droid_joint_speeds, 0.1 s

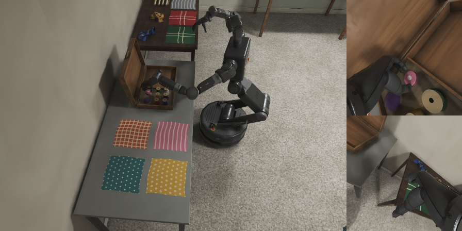R joints 92 75 -53 124 -95 88 -143, 421 -301 1042, 0 1 -100, 98 17 0, 96, tips 15 -12 123, 21 106 124, 4 106 125, -13 107 122, -28 104 102. L joints 69 46 -40 63 59 -69 -1, 658 422 866, 0 0 -100, -100 9 0, 42, tips 15 -18 125, 24 -75 125, 7 -75 125, -10 -40 66, -22 -39 59. Torso joints 213. Base. Camera -55 1702 2336, 22 -58 -78, -94 -34 -2

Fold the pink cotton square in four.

[0.00, 0.00, 0.00, 0.00, 0.00, 0.00, 0.00, 0.00, 0.000, 0.000, 0.000, 0.000, 0.000, 0.000, 0.000, 0.000, 0.000, 0.000, 0.000, 0.000, 0.000, 0.000, 0.000, 0.29, 0.00, 0.04, 0.02, 0.00, -0.33, 0.01, 0.65, 0.000, 0.000, 0.000, 0.000, 0.000, 0.000, 0.000, 0.000, 0.000, 0.000, 0.000, 0.000, 0.000, 0.000, 0.000, 0.000, 0.000, 0.000, 0.00]
